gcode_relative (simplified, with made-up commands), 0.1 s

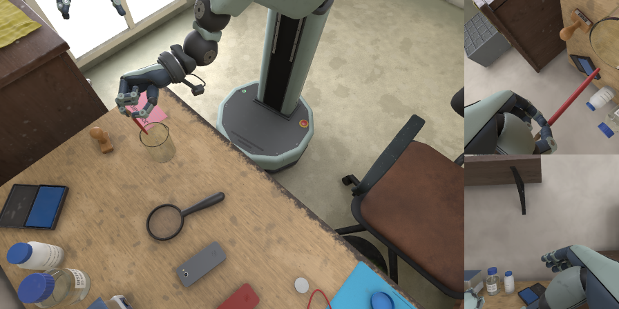R 513 -182 315, 58 64 -51, 81 -51 29, 81, tips 13 -10 103, 18 89 104, 3 90 105, -11 90 102. L 627 -20 219, 92 33 -21, -34 94 -3, 0, tips 15 -30 90, 16 -44 91, 6 -37 52, -8 -37 47. Camera 751 316 652, -36 -26 -90, -57 82 0

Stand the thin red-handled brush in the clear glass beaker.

T2 G91 G1 X0.0 Y0.4 Z-3.2 A0.0 B0.0 C0.0 S0.1
